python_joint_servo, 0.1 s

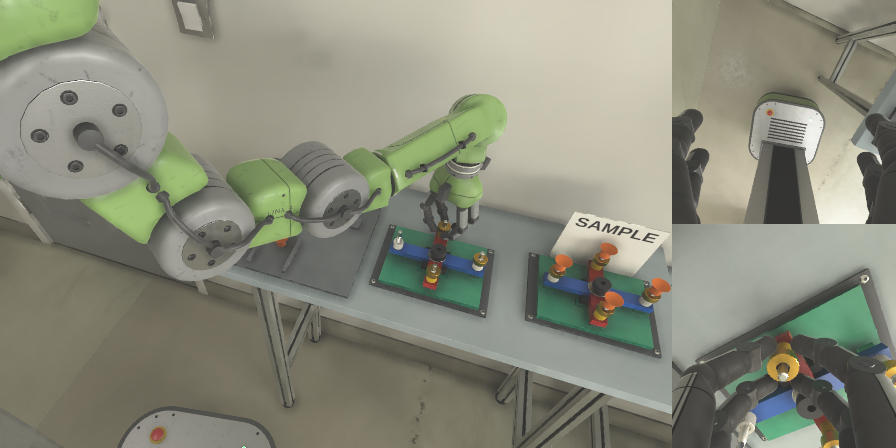R joints 44 19 40 34 142 115 -135, 456 -563 71, -1 1 -100, -61 -79 0, 10, tips 18 -13 147, 18 13 147, -18 13 147, -18 -14 147. L joints -17 -33 80 67 117 151 -126, 416 94 168, 0 0 -100, 17 -98 0, 126, tips 18 74 147, 18 -74 147, -18 -74 147, -18 74 147. Torso joints 821. Base. Camera -157 -431 721, 67 10 -74, 15 -99 0
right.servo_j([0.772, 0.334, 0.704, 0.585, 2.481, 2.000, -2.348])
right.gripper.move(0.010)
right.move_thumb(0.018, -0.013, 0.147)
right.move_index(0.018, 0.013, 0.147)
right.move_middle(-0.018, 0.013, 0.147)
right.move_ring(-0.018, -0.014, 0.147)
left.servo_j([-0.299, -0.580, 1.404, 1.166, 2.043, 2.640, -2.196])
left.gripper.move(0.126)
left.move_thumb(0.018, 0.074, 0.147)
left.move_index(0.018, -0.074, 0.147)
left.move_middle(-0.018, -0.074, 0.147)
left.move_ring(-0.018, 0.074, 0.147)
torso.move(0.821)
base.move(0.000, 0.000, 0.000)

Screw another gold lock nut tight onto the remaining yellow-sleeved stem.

right.servo_j([0.771, 0.319, 0.760, 0.528, 2.498, 1.974, -2.831])
right.gripper.move(0.001)
right.move_thumb(0.018, -0.008, 0.147)
right.move_index(0.018, 0.007, 0.147)
right.move_middle(-0.018, 0.008, 0.147)
right.move_ring(-0.018, -0.009, 0.147)
